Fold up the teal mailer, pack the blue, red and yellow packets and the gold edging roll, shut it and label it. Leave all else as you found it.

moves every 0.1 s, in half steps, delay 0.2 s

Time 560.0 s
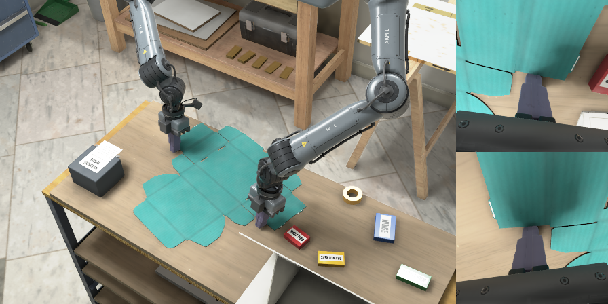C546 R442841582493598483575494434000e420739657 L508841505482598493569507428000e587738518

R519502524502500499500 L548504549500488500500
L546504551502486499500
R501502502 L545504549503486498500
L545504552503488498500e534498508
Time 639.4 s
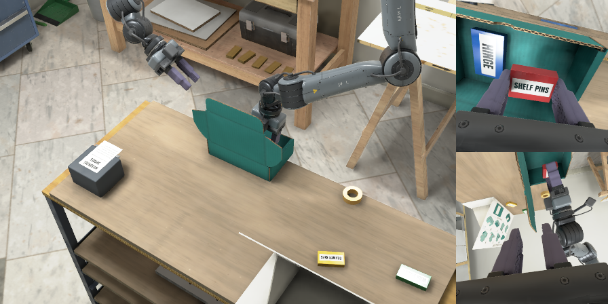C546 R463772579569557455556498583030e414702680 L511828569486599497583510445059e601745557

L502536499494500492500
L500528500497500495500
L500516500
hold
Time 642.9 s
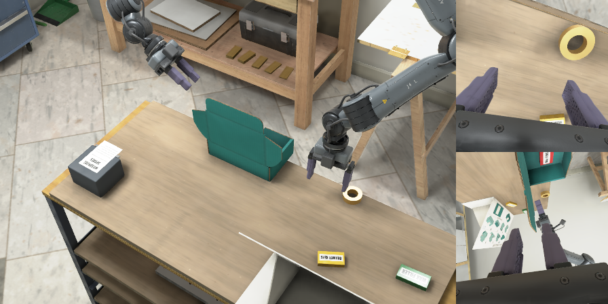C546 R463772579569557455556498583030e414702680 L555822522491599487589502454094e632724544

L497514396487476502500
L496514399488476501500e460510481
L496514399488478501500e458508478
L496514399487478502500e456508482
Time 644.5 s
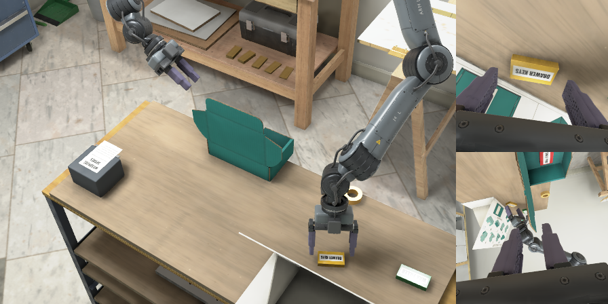C546 R463772579569557455556498583030e414702680 L553834474497594466600500492094e611731537

L500516500
hold
hold
L500500500500498500472
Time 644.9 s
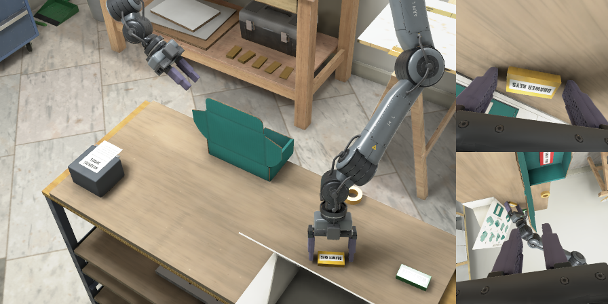C546 R463772579569557455556498583030e414702680 L553840474498594466600500492094e607732538

hold
L500500500500500500500
hold
hold
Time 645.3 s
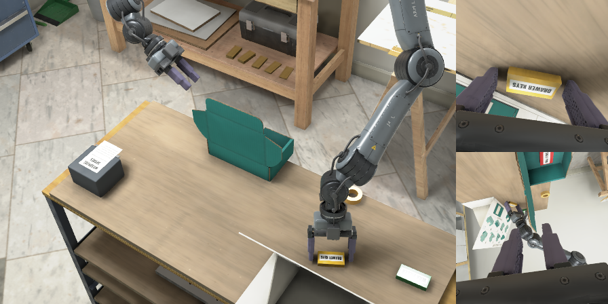C546 R463772579569557455556498583030e414702680 L553840474498594466600500493094e607733538

hold
hold
hold
L500496500
L500478500
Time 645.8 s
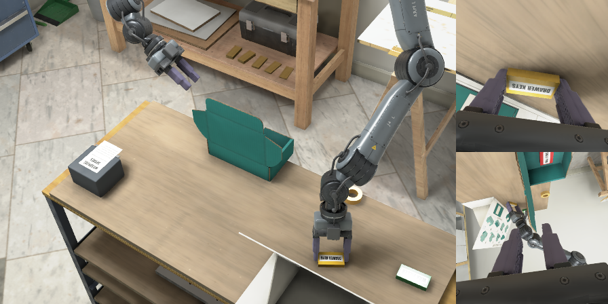C546 R463772579569557455556498583030e414702680 L553840474498594466600500493069e607732538

L500460500
L502452499
L502454499
L500472500
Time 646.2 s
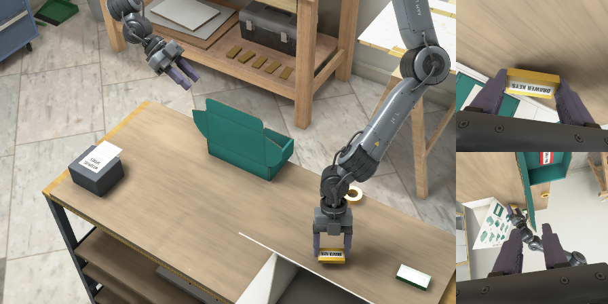C546 R463772579569557455556498583030e414702680 L553834474498594465600500493069e610731538

hold
hold
hold
L501494526500506500500e520492501
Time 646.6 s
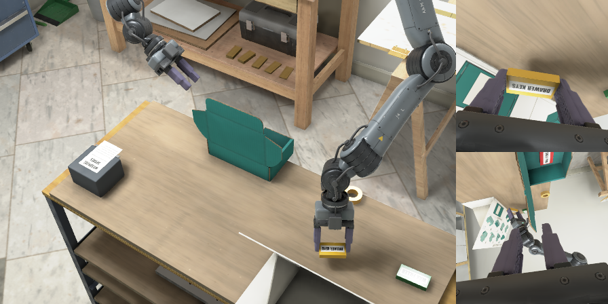C546 R463772579569557455556498583030e414702680 L553829474498594466600500493069e614730538

L501490555501514502500
L505490582501520502500
L503488597501522502500
L503486604501524502500
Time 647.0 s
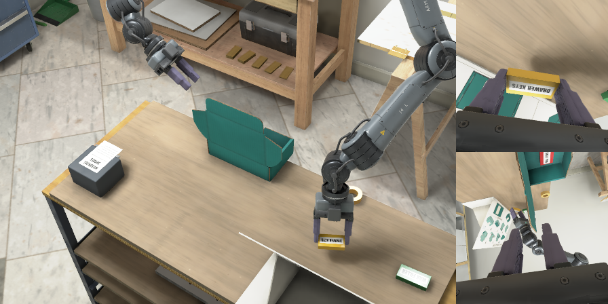C546 R463772579569557455556498583030e414702680 L554828482495594466599500486069e618728538

L503486604501524502500
L505484603501524504500e550472510
L503484604501526504500
L505486603501526502500
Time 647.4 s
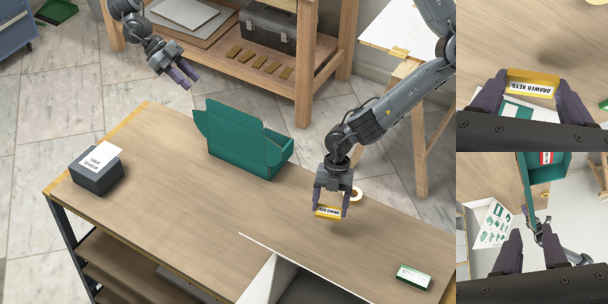C546 R463772579569557455556498583030e414702680 L554824504488594468595502468069e631725543

L502486603501524502500
L497486599501524502500
L490486592502522503500
L467488580502512503500
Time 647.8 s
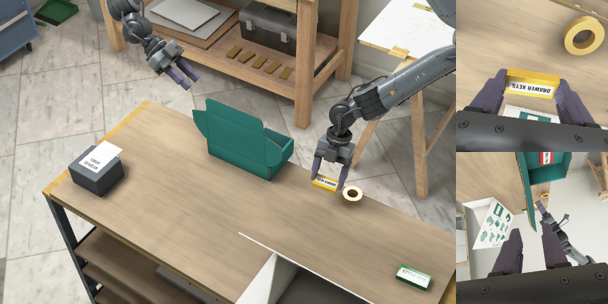C546 R463772579569557455556498583030e414702680 L555821527480594472587504451069e640719545

L445490571503504505500
L427490567503502505500e465542516
L420490564503500505500e455548516
L416492562503500505500
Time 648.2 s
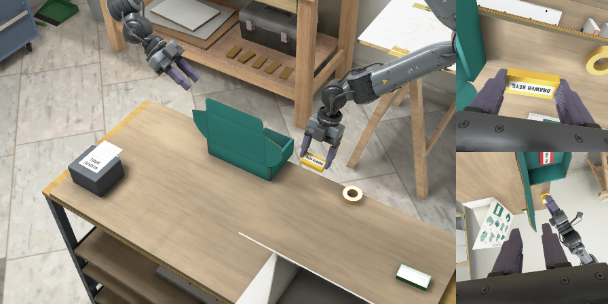C546 R463772579569557455556498583030e414702680 L546818545475594476583507444069e640722549

L415494563503500505500
L412496560503500505500
L411500558504500507500
L412502555504500507500
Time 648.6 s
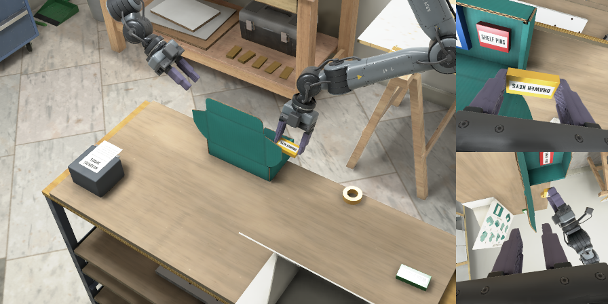C546 R463772579569557455556498583030e414702680 L528817558472593478582512444069e629733554

L412502555503500505500e421536515
L411502553503500505500
L412504552502500506500
L429510546502500503500
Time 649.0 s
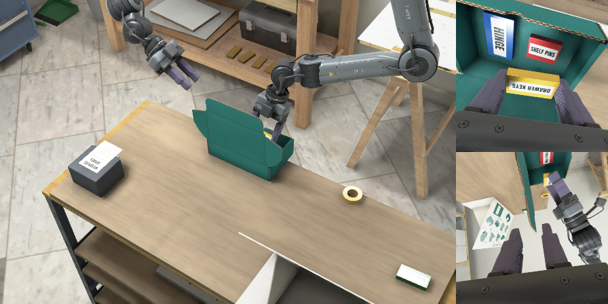C546 R463772579569557455556498583030e414702680 L508817571468593481582517445069e613742558

L449518532
L469538519494500492500
L485556510488500482500
L492554503487500480500
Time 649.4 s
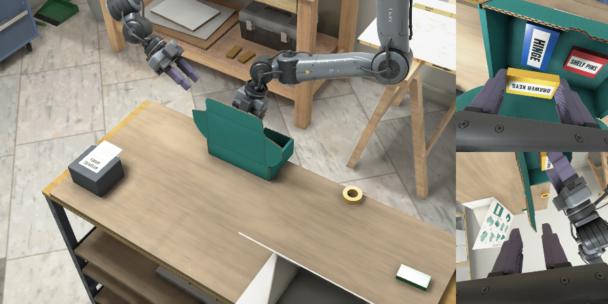C546 R463772579569557455556498583030e414702680 L494821579467592481582518445069e598747563

L500546500490500485500
L502538499493500490500
L503530501496500493500
L501516502
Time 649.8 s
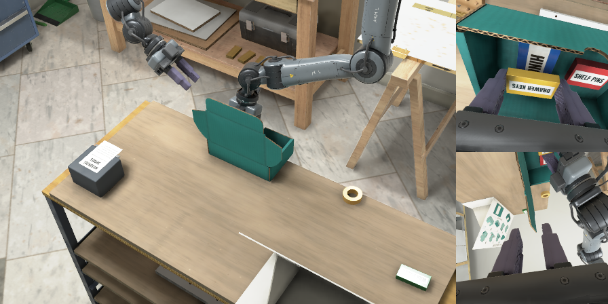C546 R463772579569557455556498583030e414702680 L493832580479594473583503444069e585749566

L500506500
hold
hold
L500500500500500500513
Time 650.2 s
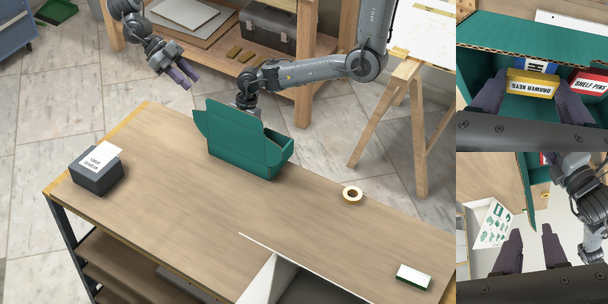C546 R463772579569557455556498583030e414702680 L493835580481594471583500444069e582749568

hold
hold
hold
hold
hold
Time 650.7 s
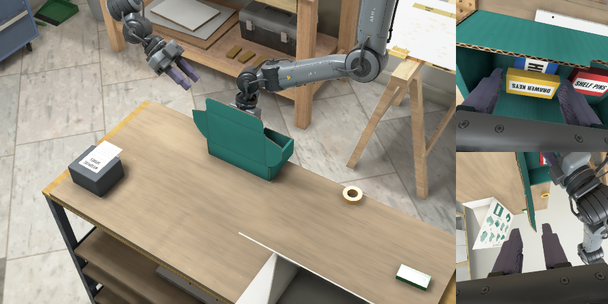C546 R463772579569557455556498583030e414702680 L493835580481594471583500444082e582749568

L500496500
L500474500504500507500
L500450500509500513500e540496477
L503432501512500518500e556494476
L503426498513500520500e564492483
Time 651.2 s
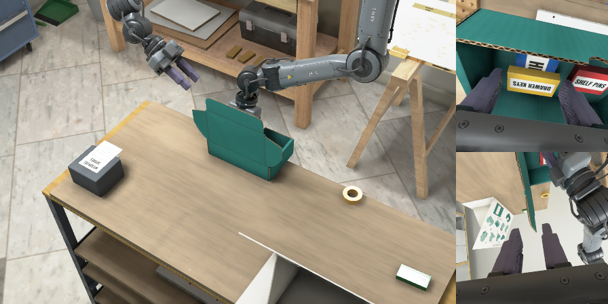C546 R463772579569557455556498583030e414702680 L493833580479594473583503444082e584749567

L514442493510500515500
L525464483506500508500
L547484470501500502500
L570496457498500497500
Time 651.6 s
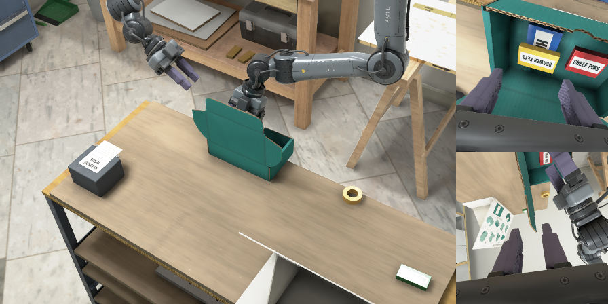C546 R463772579569557455556498583030e414702680 L494818579467592481582518445082e596747563

L583500448497500495500
L585500447497500495500e575468475
L587500446497500495500e574464474
L587500446497500495500e572460478
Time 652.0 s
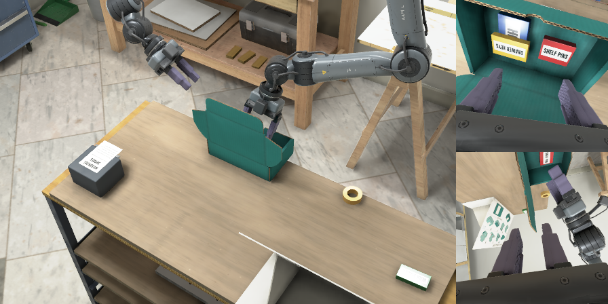C546 R463772579569557455556498583030e414702680 L508816571468593481582517445082e611743560

L588502448497500495500
L587502446497500495500
L584506443497500495500
L583510441497500495500
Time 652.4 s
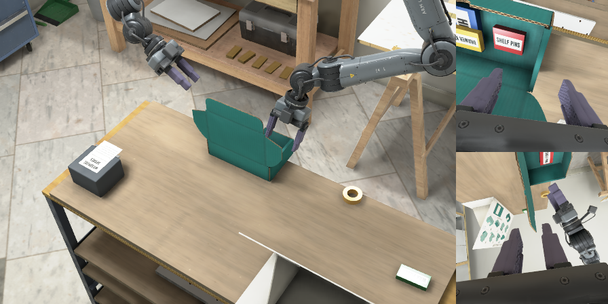C546 R463772579569557455556498583030e414702680 L527816559471593478582513444082e627734555

L583512441496500493500e545448474
L584514443496500493500e540446473
L583518441500500493500
L581526445503500491500
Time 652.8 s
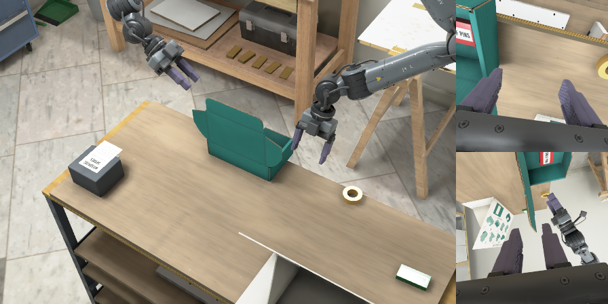C546 R463772579569557455556498583030e414702680 L546818546475594476583508444082e639723550

L579532446505500489500
L576536448508500487500
L563534455507500488500
L547526466506500491500
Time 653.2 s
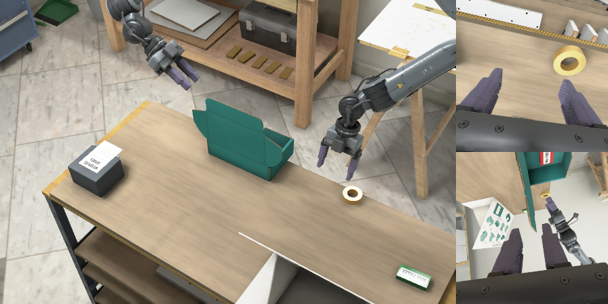C546 R463772579569557455556498583030e414702680 L564823534481595477583503444082e645714546

L526514485
L508504494501500497500
hold
hold
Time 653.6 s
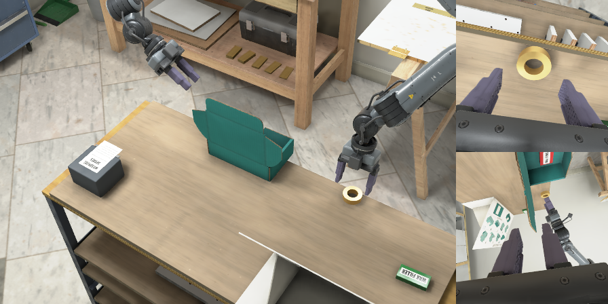C546 R463772579569557455556498583030e414702680 L574829526487597481583500444082e645712545

L501514502508500494500
L503528505515500490500
L502534503513500491500
L504536502510500493500
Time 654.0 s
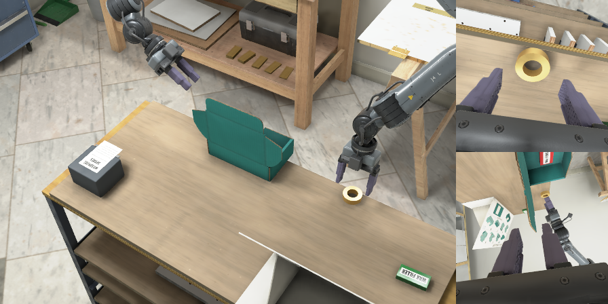C546 R463772579569557455556498583030e414702680 L575830527489598484583500444082e644714545

L503536501
L500532500
L501518502
L500504500
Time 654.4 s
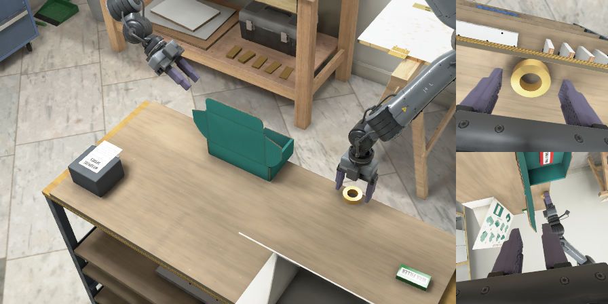C546 R463772579569557455556498583030e414702680 L575838527494599491583500444082e638720545

hold
L500500500500500500467
hold
hold
hold
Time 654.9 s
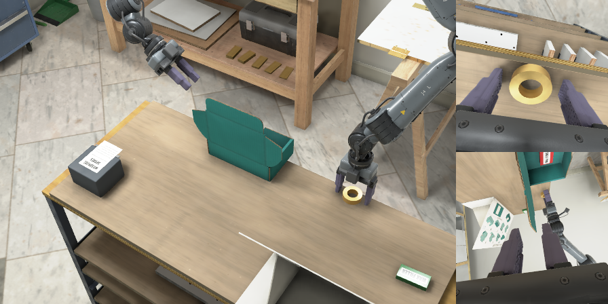C546 R463772579569557455556498583030e414702680 L575840527494599491583500444082e638721546

hold
hold
hold
hold
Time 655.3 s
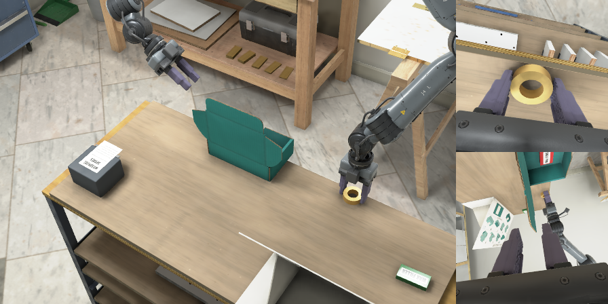C546 R463772579569557455556498583030e414702680 L575840527494599491583500444054e638721546

L500500500500500500494
hold
L500496500
L500478500e507486488
L500458500
L501448497
L500452500
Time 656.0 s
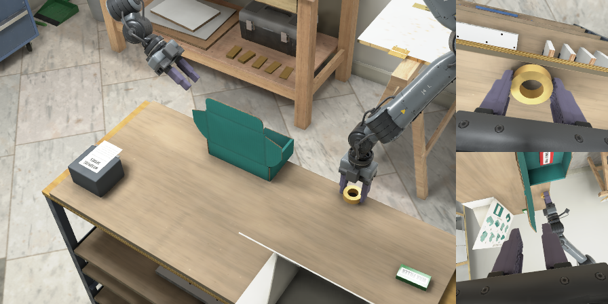C546 R463772579569557455556498583030e414702680 L575839527494599491583500444054e638720545

L500470500
hold
hold
hold
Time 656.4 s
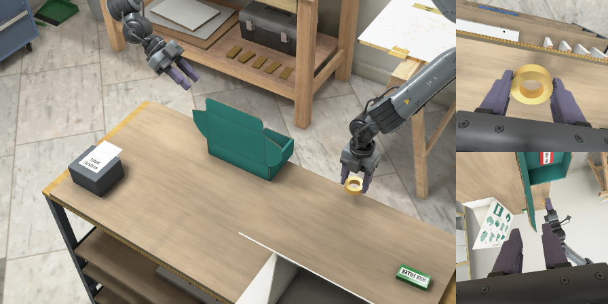C546 R463772579569557455556498583030e414702680 L575829527494599491583500444054e642714543

L480490513
L459478528501500502500
L438470540503500505500
L428464547504500507500
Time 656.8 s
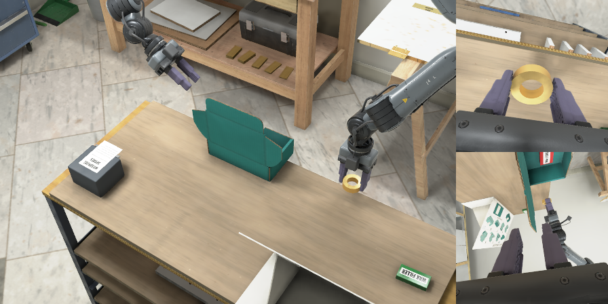C546 R463772579569557455556498583030e414702680 L573827529494599491583500444054e641715543

L422466553503500505500
L419472555503500505500
L416480555504500507500e454542507
L416486555506500505500e450542508
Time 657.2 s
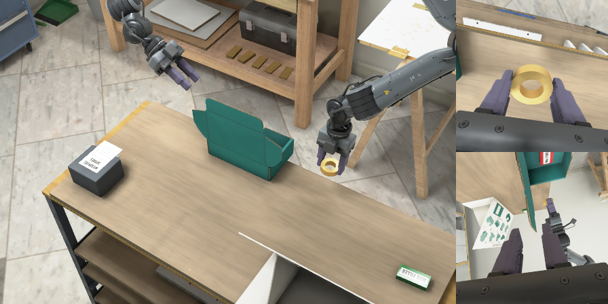C546 R463772579569557455556498583030e414702680 L557820540490599493583505444054e637720544

L416490555507500507500
L416492555506500508500
L417496556504500507500
L416498557504500507500
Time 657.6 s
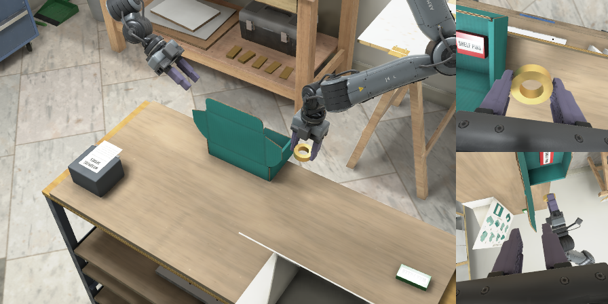C546 R463772579569557455556498583030e414702680 L538817552485599498582512445054e626730546

L416502555504500507500
L423504550504500507500
L439512542e450522512
L459524528497500499500
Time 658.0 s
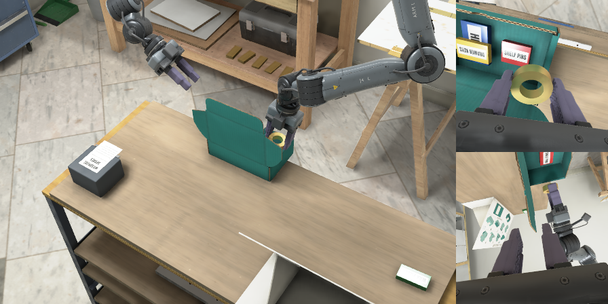C546 R463772579569557455556498583030e414702680 L520817564480598501582517445054e613739552

L477544513490500490500
L491560508488500482500
L495556503489500483500
L500546500491500487500
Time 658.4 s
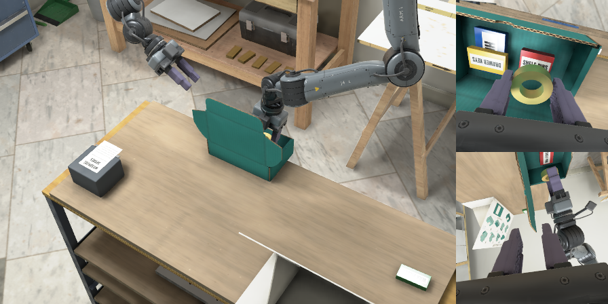C546 R463772579569557455556498583030e414702680 L512825569484599498582512444054e602744555

L502536499493500490500
L501528502497500495500
L502514499
L501504497499500498500
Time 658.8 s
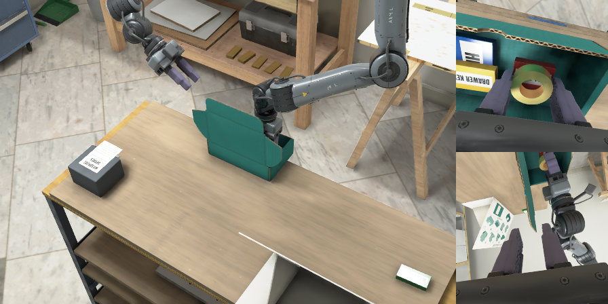C546 R463772579569557455556498583030e414702680 L512835570494599491583500444054e594745557

L500500500
L498500501500500500500
L500500500500500500514
L500500500
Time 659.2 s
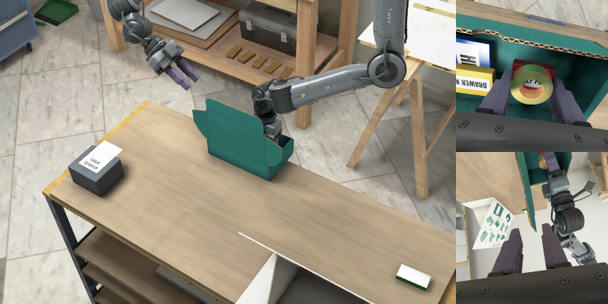C546 R463772579569557455556498583030e414702680 L512836569494599491583499444054e593745557

hold
hold
hold
hold
L500496500501500502500
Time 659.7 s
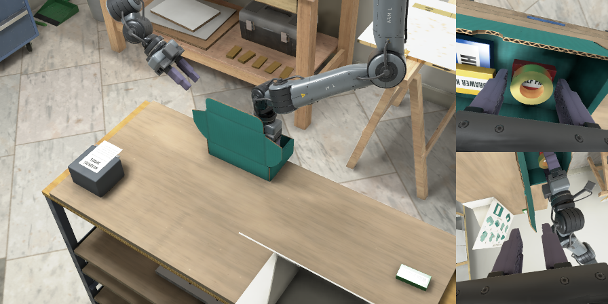C546 R463772579569557455556498583030e414702680 L512836569494599491583499444068e592746557

L500474500506500508500e520494491
L502448499510500515500e541492489
L503426498515500522500e558490492
L503418498516502523462e564486491
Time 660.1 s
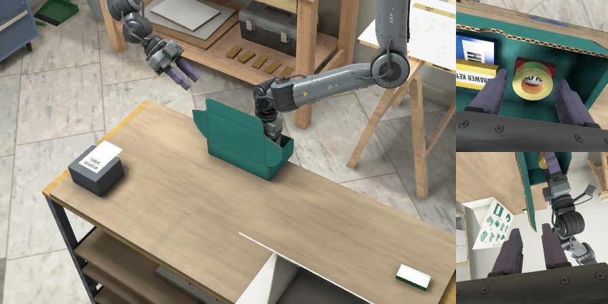C546 R463772579569557455556498583030e414702680 L512832570490599494583505444068e594745556

L509430492512508521500
L513450487504518517500
L519468482497526514500
L523476480495530513500
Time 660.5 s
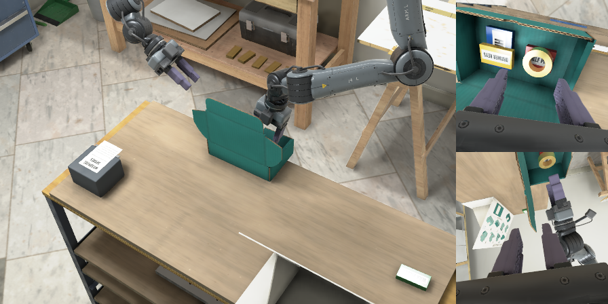C546 R463772579569557455556498583030e414702680 L513816568475597503578523442066e607742553

L523478477493532512500
L525480476492534510500
L525480476492534510500
L528480476493532512500
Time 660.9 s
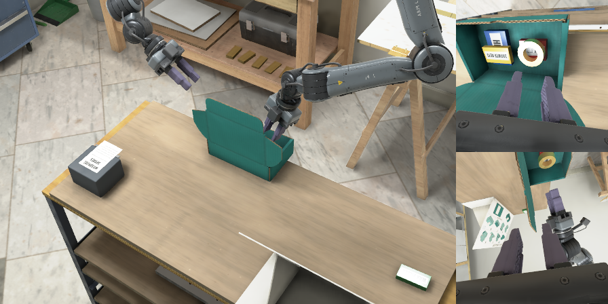C546 R463772579569557455556498583030e414702680 L518810564467594506560526424030e616735547

L525480476493532512500
L526480475491534511500
L525480476491534511500
L526482475493532512500
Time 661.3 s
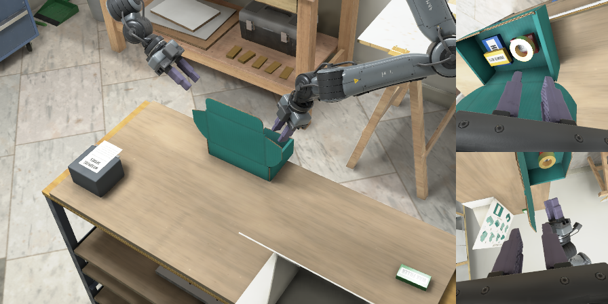C546 R463772579569557455556498583030e414702680 L524806558461592510537525410030e624727541

L525480476493532512500
L525480476493532512500
L520482477492534510500
L516482474492534510500
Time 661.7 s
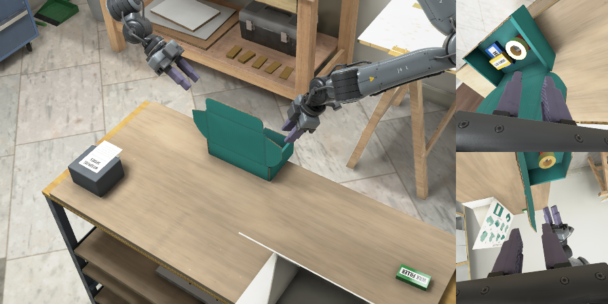C546 R463772579569557455556498583030e414702680 L529801553456589515511522403030e632719537

L508480473493532512500
R502502499 L501482473493532512500
R512512489 L494482473491534511500
R524522481 L488482472491534511500
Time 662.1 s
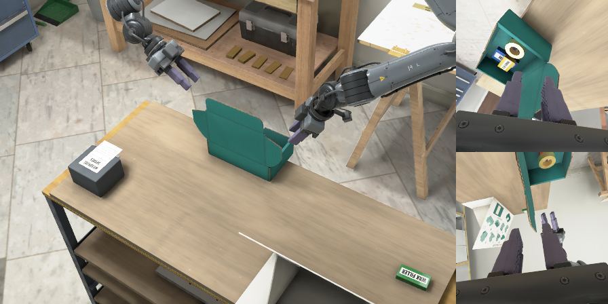C546 R463772579569557455556498583030e414702680 L532797547453586522484516403030e635712534

R530526477 L484482470493532512500
R529524478 L480484470493532512500
R517516486 L478484471492532510500
L480484475494528509500
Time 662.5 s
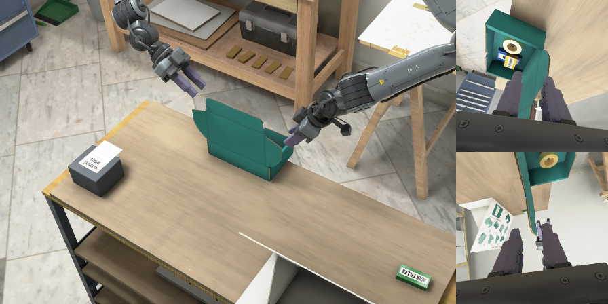C546 R468777575569557455556498583030e415706677 L529793541452583529459508409030e633710530

L488490486496516505500
hold
L498500501
hold
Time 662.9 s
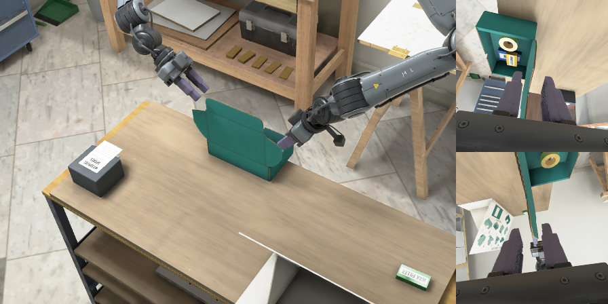C546 R470778574569557455556498583030e416708675 L526791537453582533444502417030e628710527

hold
Le502508506
Le501520516
L501502502e502530525
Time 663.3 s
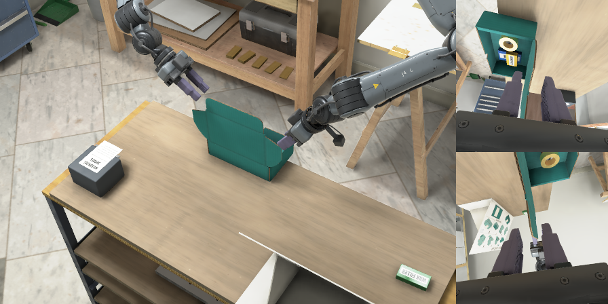C546 R470778574569557455556498583030e416708675 L526791537453582533444502417030e628710527

Le500534529
Le497534528
Le496534529
Le496526522
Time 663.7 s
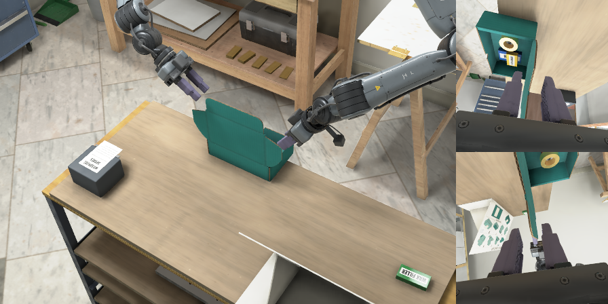C546 R470778574569557455556498583030e416708675 L526791537453582533445502417030e628716532

hold
hold
hold
Re504506502
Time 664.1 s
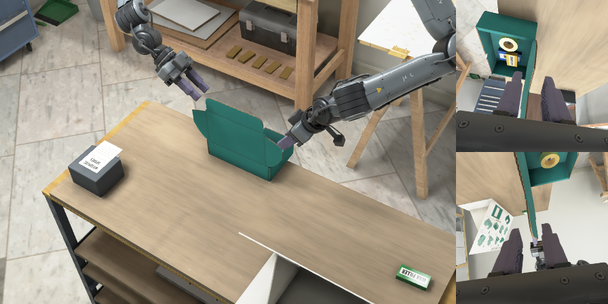C546 R470778574569557455556498583030e416708675 L526791537453582533445502417030e627721536

Re513520508
Re521530510
Re524534510
Re526536506
